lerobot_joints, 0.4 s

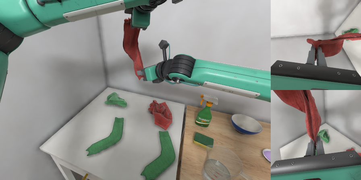R joints 102 25 -90 101 -121 35 -133, 664 105 1163, 57 73 -38, 78 -62 -1, 4. L joints 127 24 -90 95 58 -104 -14, 655 133 1370, 82 40 -41, -43 -5 -90, 6. Torso joints 590. Base. Head 12 32. Camera 144 18 1403, 83 18 -53, 21 -98 0
{"right_j1.pos": 101.8, "right_j2.pos": 24.9, "right_j3.pos": -90.4, "right_j4.pos": 101.0, "right_j5.pos": -121.3, "right_j6.pos": 34.5, "right_j7.pos": -132.7, "right_grip.pos": 4, "left_j1.pos": 126.9, "left_j2.pos": 24.0, "left_j3.pos": -89.8, "left_j4.pos": 95.4, "left_j5.pos": 57.5, "left_j6.pos": -104.3, "left_j7.pos": -14.1, "left_grip.pos": 6, "t1.pos": 590.0, "forward.pos": 0.0, "left.pos": 0.0, "turn_left.pos": 0.0, "pan.pos": 12.0, "tilt.pos": 32.0}

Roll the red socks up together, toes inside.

{"right_j1.pos": 100.4, "right_j2.pos": 25.7, "right_j3.pos": -90.1, "right_j4.pos": 99.5, "right_j5.pos": -120.1, "right_j6.pos": 31.7, "right_j7.pos": -133.8, "right_grip.pos": 4, "left_j1.pos": 124.4, "left_j2.pos": 32.1, "left_j3.pos": -85.4, "left_j4.pos": 105.3, "left_j5.pos": 60.3, "left_j6.pos": -96.9, "left_j7.pos": -15.5, "left_grip.pos": 5, "t1.pos": 590.0, "forward.pos": 0.0, "left.pos": 0.0, "turn_left.pos": 0.0, "pan.pos": 12.0, "tilt.pos": 32.0}
